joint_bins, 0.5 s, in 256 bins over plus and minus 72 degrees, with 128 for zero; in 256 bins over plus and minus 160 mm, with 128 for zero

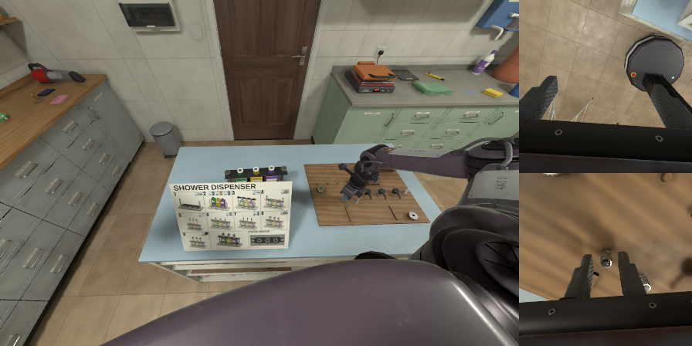R joints 78 71 -122 75 -47 7 77, 392 -528 39, 0 1 -100, 34 -94 -1, 28. L joints 16 137 -17 111 -76 43 103, 326 482 458, 0 0 -100, 0 -100 0, 110. Torso joints 907. Base. Head -17 52. Camera 126 -23 751, 59 -18 -79, -30 -95 0

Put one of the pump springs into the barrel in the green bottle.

127 127 128 127 129 128 129 8 128 128 128 128 128 128 128 255 128 128 128 128 128 128
